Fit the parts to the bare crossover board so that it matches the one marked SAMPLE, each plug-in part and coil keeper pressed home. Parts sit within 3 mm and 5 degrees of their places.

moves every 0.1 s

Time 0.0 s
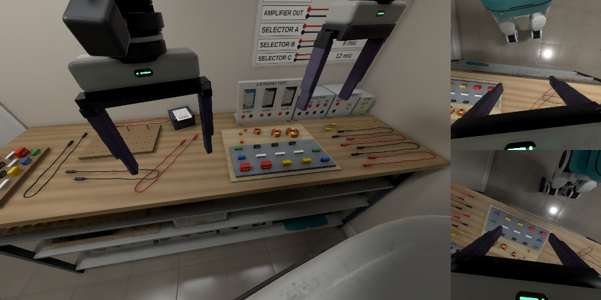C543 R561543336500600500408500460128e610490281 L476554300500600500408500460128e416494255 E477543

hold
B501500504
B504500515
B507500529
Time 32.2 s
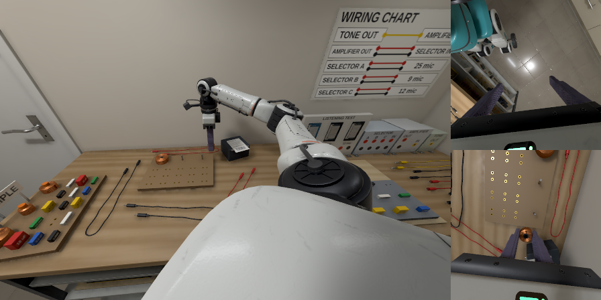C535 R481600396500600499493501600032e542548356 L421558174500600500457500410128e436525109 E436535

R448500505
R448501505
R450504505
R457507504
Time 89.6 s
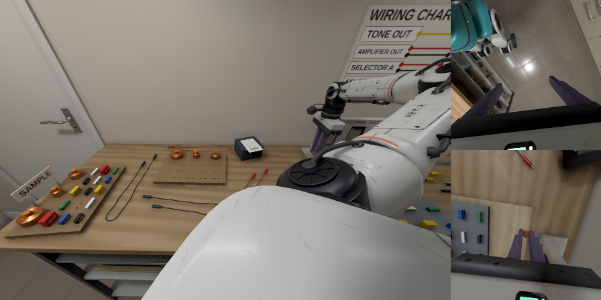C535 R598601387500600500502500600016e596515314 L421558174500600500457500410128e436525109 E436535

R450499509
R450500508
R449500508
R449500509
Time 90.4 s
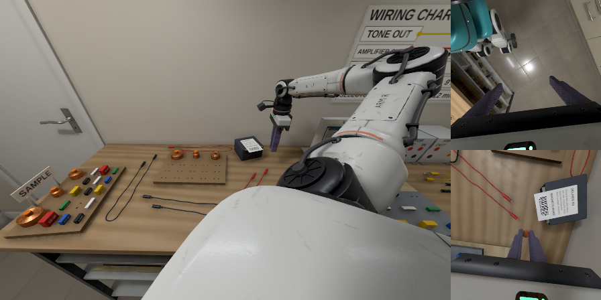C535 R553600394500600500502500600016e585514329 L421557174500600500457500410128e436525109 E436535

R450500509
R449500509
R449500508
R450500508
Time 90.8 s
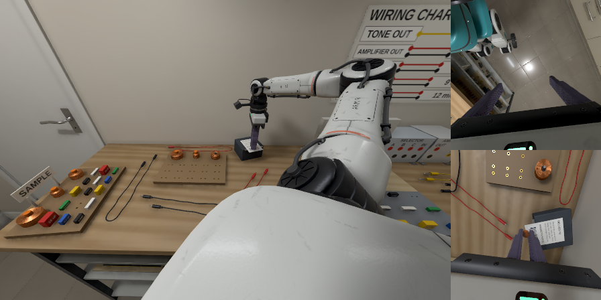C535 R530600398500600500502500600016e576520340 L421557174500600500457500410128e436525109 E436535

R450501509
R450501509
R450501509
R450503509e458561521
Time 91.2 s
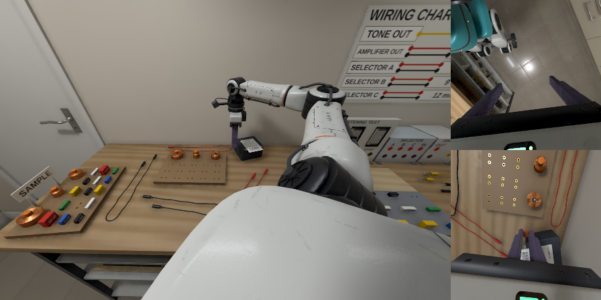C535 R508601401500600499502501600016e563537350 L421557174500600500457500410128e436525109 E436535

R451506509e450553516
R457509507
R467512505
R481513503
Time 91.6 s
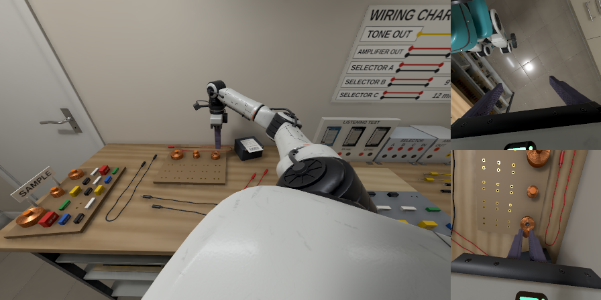C535 R490605404500600499503501600016e544555355 L421558174500600500457500410128e436525109 E436535

R491512502
R497509502
R499505501
R499502500
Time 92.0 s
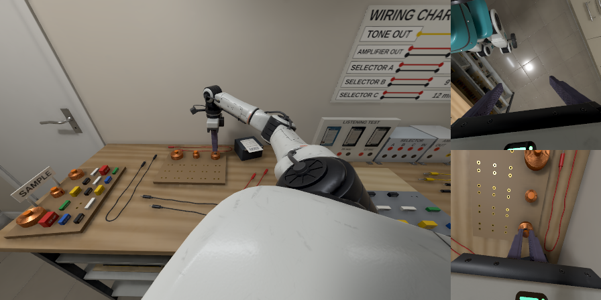C535 R488609405500600500502500600016e542556355 L421558174500600500457500410128e436525109 E436535

hold
hold
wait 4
R501503500
R501506500
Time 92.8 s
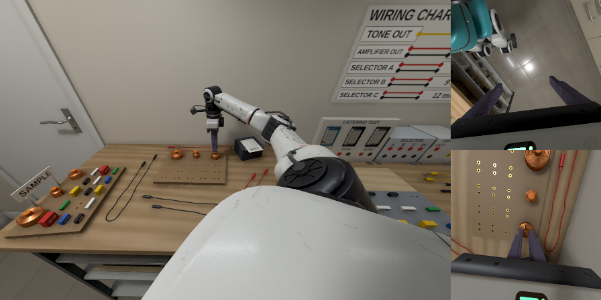C535 R488609405500600500502500600016e542556355 L421558174500600500457500410128e436525109 E436535

R500507500
R500506500
R500505500
R500505500
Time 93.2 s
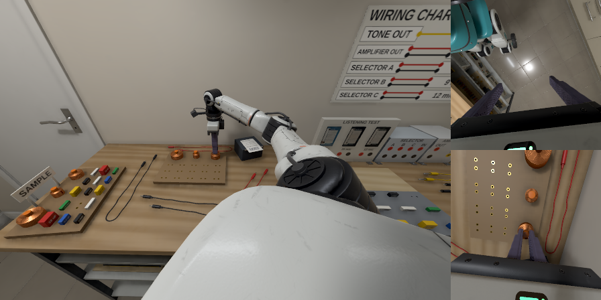C535 R488612405500600500502500600016e543557355 L421558174500600500457500410128e436525109 E436535

R500506500
R500506500
hold
hold
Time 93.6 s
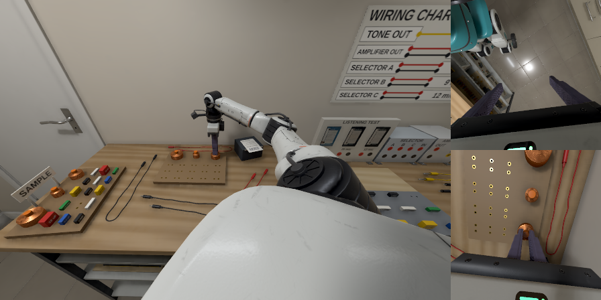C535 R488614405500600500502500600016e543557355 L421558174500600500457500410128e436525109 E436535

R500506500
R500510500
R500515500
R500519500
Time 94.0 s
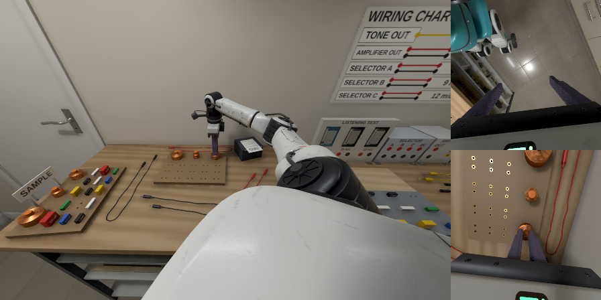C535 R487614405499600501503499600016e543558356 L421558174500600500457500410128e436525110 E436535

R500519500
hold
hold
R500509500
R500500500
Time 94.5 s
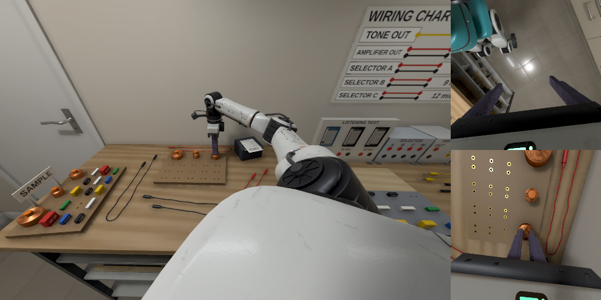C535 R488614405500600500502500600016e543557355 L421558174500600500457500410128e436525109 E436535

R500498500
hold
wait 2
R500498500500500500510
hold
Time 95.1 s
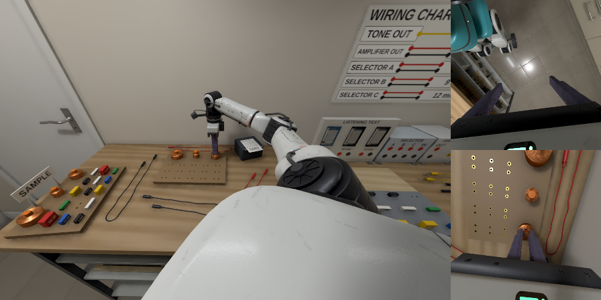C535 R488614404500600500502500600016e543557355 L421557174500600500457500410128e436525109 E436535

hold
hold
hold
hold
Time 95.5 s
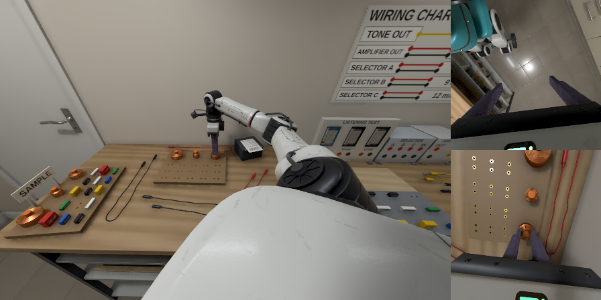C535 R488613405500600500502500600026e543557355 L421558174500600500457500410128e436525109 E436535

hold
hold
hold
R500494500
R501487498500500500508
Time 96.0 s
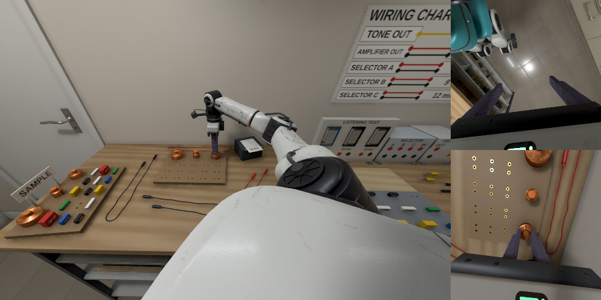C535 R488613405500600500502500600026e543557355 L421558174500600500457500410128e436525109 E436535

R507482488
R513482478
R519487471500499500500
R522494465
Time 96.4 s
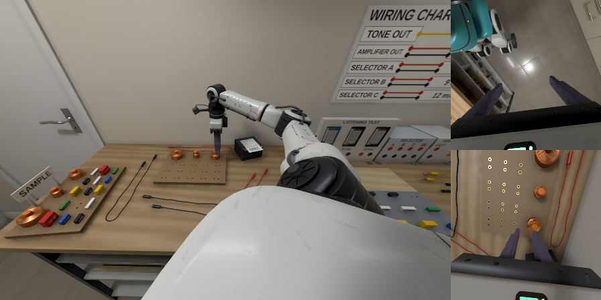C535 R493606396500600501502499600034e554549353 L421558174500600500457500410128e436525109 E436535

R522498462
R521499462
R518500468
R514501477
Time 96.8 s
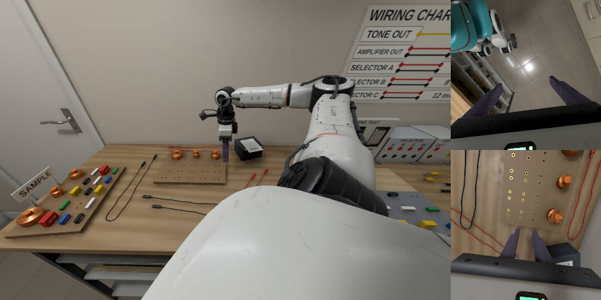C535 R502605381500600501501499600034e568526347 L421558174500600500457500410128e436525109 E436535

R507501488
hold
hold
hold
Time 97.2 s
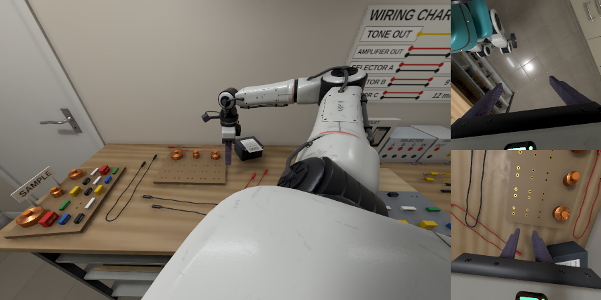C535 R504605378500600500501500600034e570523345 L421558174500600500457500410128e436525109 E436535

hold
B494500500
B484500499
R502499499 B472500499
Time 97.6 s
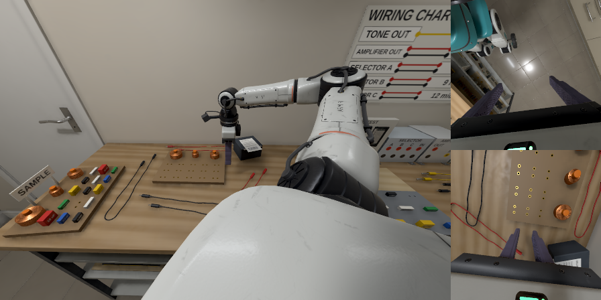C535 R504605378500600500502500600034e570523344 L421558174500600500457500410128e437525109 E436535

B461500499
B452500498
B446500498
B441500498
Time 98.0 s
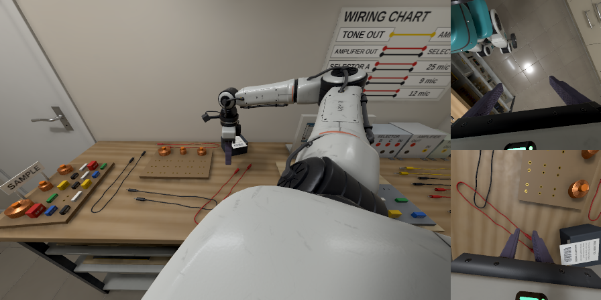C535 R504605378500600500502500600034e570523345 L421558174500600500457500410128e436525109 E436535

B437500498
B435500497
B436500498
B440500498
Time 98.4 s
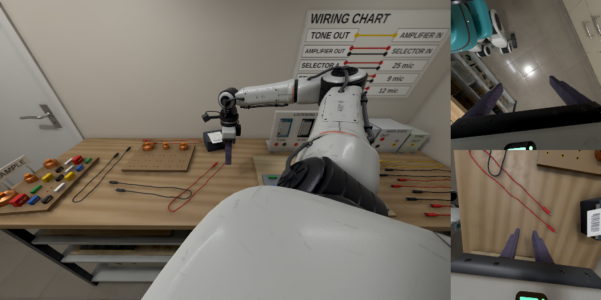C535 R504605378500600500502500600034e570523345 L421558174500600500457500410128e436525109 E436535

B445501498
B452501498
B460500499
B470499499
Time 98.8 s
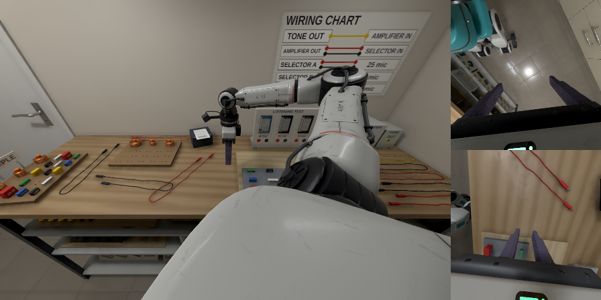C535 R504605378500600500501500600034e569523345 L421558174500600500457500410128e436525109 E436535

B481500499
B492500499
B494500500
B489500500
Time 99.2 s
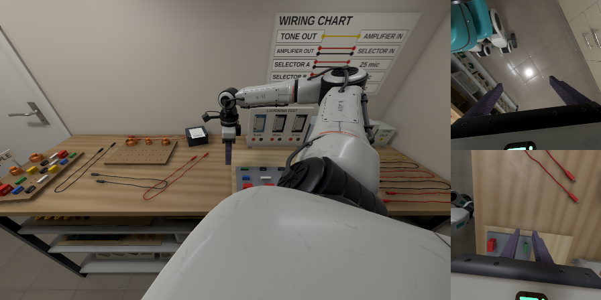C535 R504605378500600500501500600034e570523344 L421558174500600500457500410128e436525109 E436535

B487500500
hold
hold
hold
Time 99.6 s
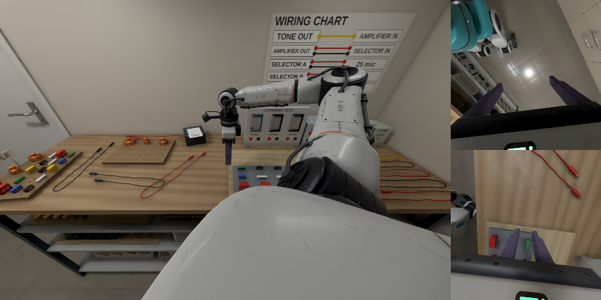C535 R504605378500600500502500600034e570523345 L421558174500600500457500410128e436525109 E436535

hold
hold
hold
hold
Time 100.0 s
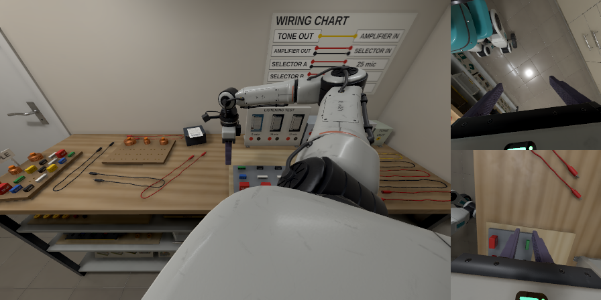C535 R504605378500600500501500600034e570523345 L421558174500600500457500410128e436525109 E436535

R506501490
R514503479
R520503469
R524503463500499500500
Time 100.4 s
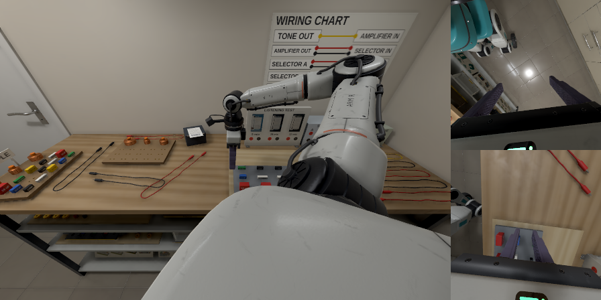C535 R509606370500600501501499600034e574516339 L421558174500600500457500410128e436525109 E436535

R525503460
R524505461
R519507470
R512509481
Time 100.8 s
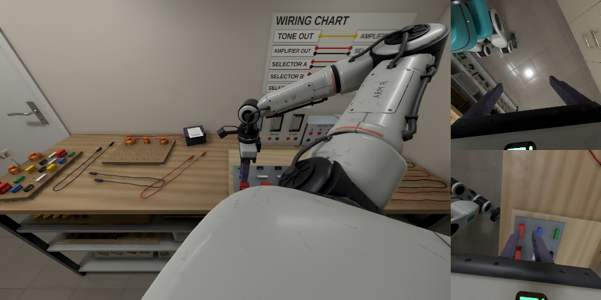C535 R519608354500600501501499600034e581506328 L421558174500600500457500410128e436525109 E436535

R506509491
R502506497
hold
hold
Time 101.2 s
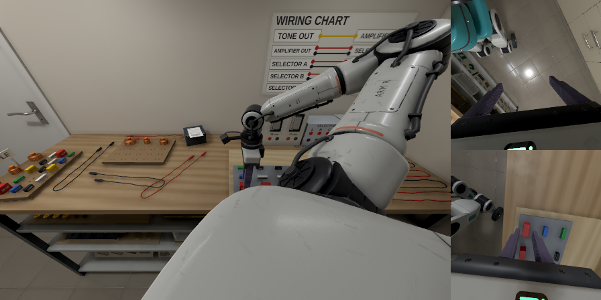C535 R521611352500600500501500600034e581505327 L421558174500600500457500410128e436525109 E436535

hold
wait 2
R499507500
R498515500
R498517500
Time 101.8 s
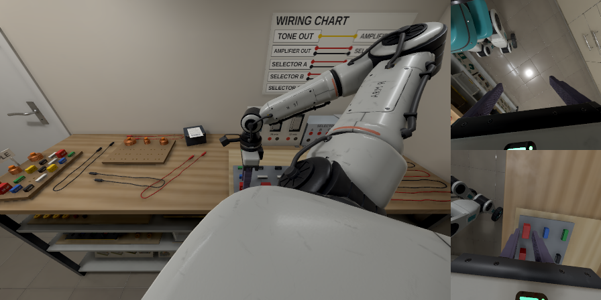C535 R520614352500600500501500600034e580506329 L421558174500600500457500410128e436525109 E436535

R498516500
R498511501500500500500
R499506500
R500502500
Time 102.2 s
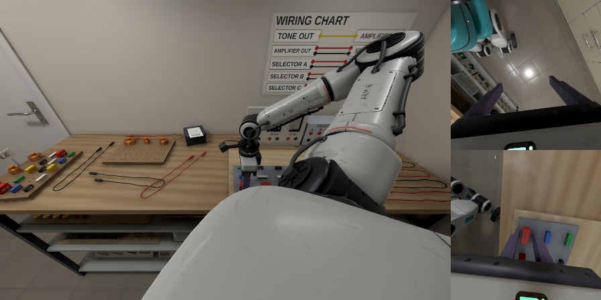C535 R520619352500600500501500600034e578509332 L421558174500600500457500410128e436525109 E436535

hold
hold
R500500500500500500466
hold
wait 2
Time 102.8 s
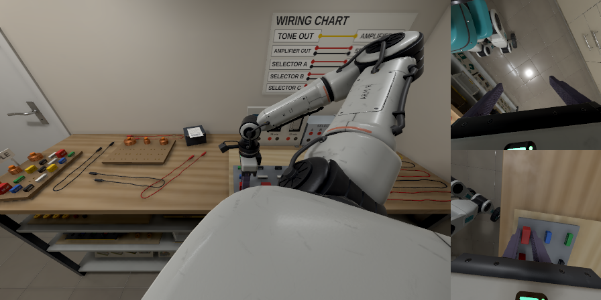C535 R520619352500600500501500600019e578509332 L421558174500600500457500410128e436525109 E436535

hold
hold
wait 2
R500494500
R500485500500501500500
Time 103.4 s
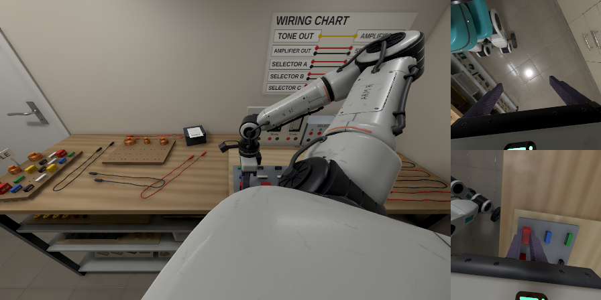C535 R520618352500600500501500600019e579508332 L421558174500600500457500410128e436525109 E436535

R500474502500503500500
R500467506500504500500
R501468516499505500500
R502475526499505500500
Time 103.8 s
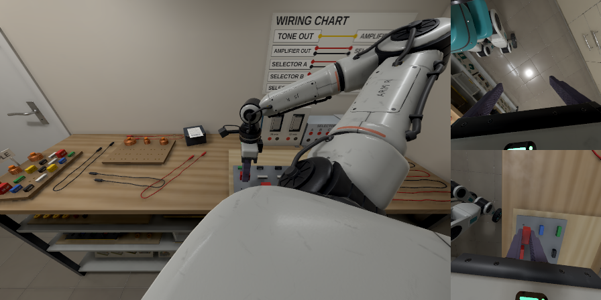C535 R520605355500600500507500600019e581505327 L421558174500600500457500410128e436525109 E436535

R502486533500504500500e498508507
R502495536500504499500
R502499532501504500500
R501501524501503500500
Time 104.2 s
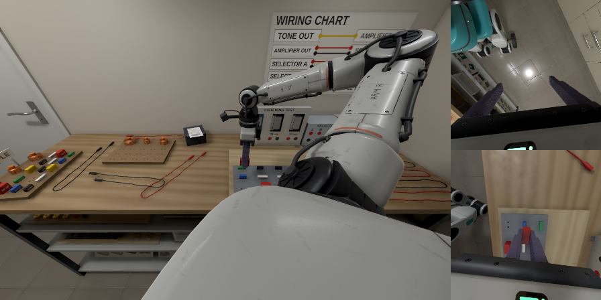C535 R521601369500600499513501599019e580508331 L421557174500600500457500410128e436525109 E436535

R501501513
hold
hold
hold
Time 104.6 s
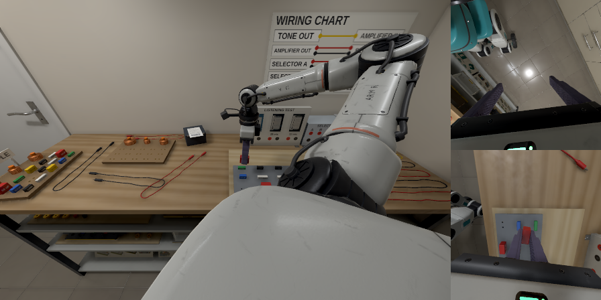C535 R521602373500600500514500599019e579509332 L421557174500600500457500410128e436525109 E436535

B502500501
B508500503
B517500506
B527500509
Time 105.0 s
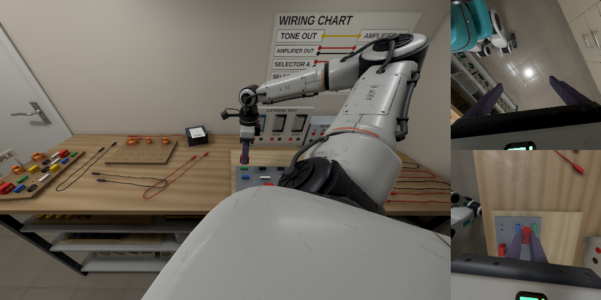C535 R520602373500600500514500599019e578509332 L421557174500600500457500410128e435525109 E436535

B535500512
R499500501 B542501515
B549501517
B555501519
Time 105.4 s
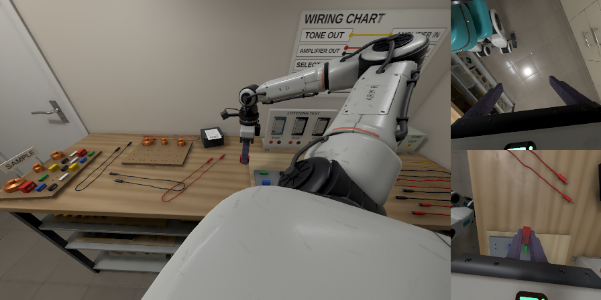C535 R521602373500600500514500599019e578509332 L421557174500600500457500410128e436525109 E436535

B560501521
R499500500 B563501523
B566501524
B568502524
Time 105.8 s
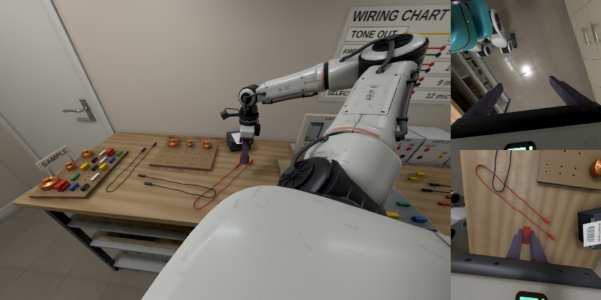C535 R521602373500600500514500599019e579509332 L421557174500600500457500410128e436525109 E436535

B568502524
B567502524
R500500500 B565501523
B562501522
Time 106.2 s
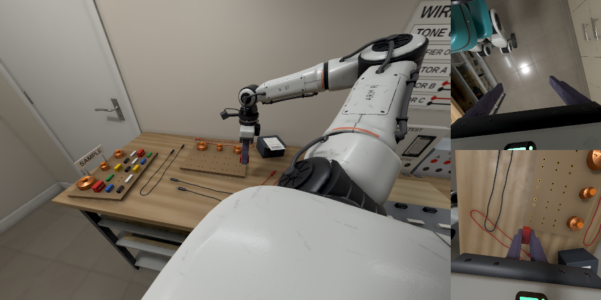C535 R521602373500600500514500599019e579509332 L421557174500600500457500410128e436525109 E436535

B558501520
B552501518
R501499499 B546501516
B539501514
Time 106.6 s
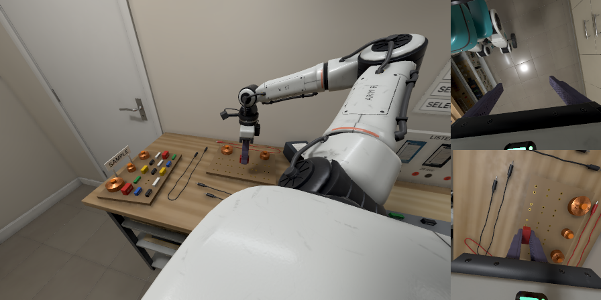C535 R521602373500600500514500599019e579509332 L421557174500600500457500410128e436525109 E436535

B531500511
B523500508
B514500505
R501500500 B506500503
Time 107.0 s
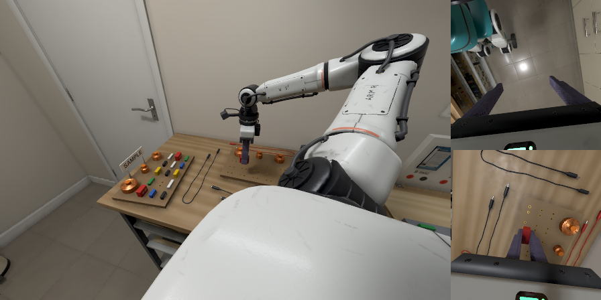C535 R521602373500600500514500599019e579509332 L421557174500600500457500410128e436525109 E436535

B508500503
B515500505
B518500506
B512500504
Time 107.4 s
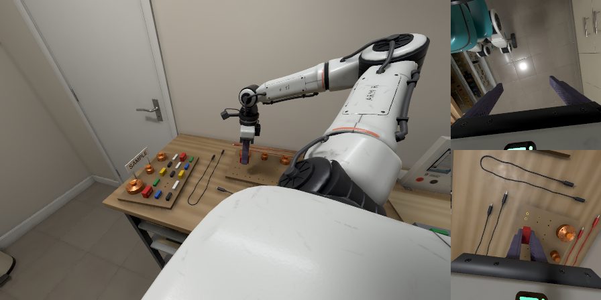C535 R521602373500600500514500599019e579509332 L421557174500600500457500410128e436525109 E436535

hold
hold
hold
hold
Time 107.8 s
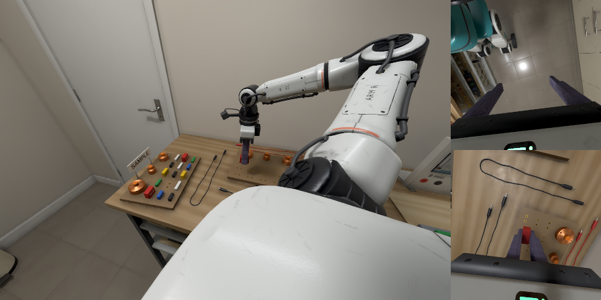C535 R521602373500600500514500599019e579509332 L421557174500600500457500410128e436525109 E436535

hold
hold
R502500506500501500500
R504500514500502500500
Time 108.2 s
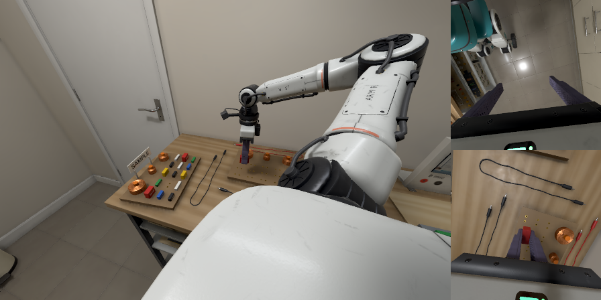C535 R521602374500600500515500599019e579509333 L421557174500600500457500410128e436525109 E436535

R506500522500504500500
R508500527500505500500
R508502528500505500500
R508506527501505500500
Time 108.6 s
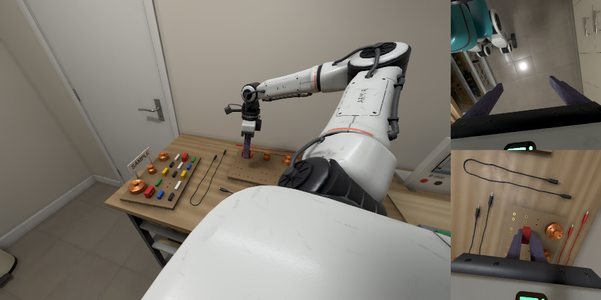C535 R524602385500600499521501598019e577513336 L421557174500600500457500410128e436525109 E436535

R507514523501505500500
R505519518501504500500
R503519511501503499500
R502515505501502499500
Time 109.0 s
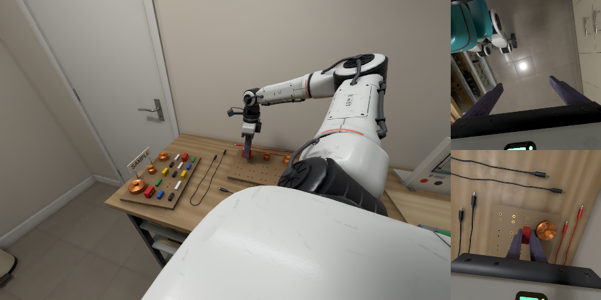C535 R526609393500600500527500596019e574517340 L421557174500600500457500410128e436525109 E436535

R501509502501502500500
R500504500
hold
hold
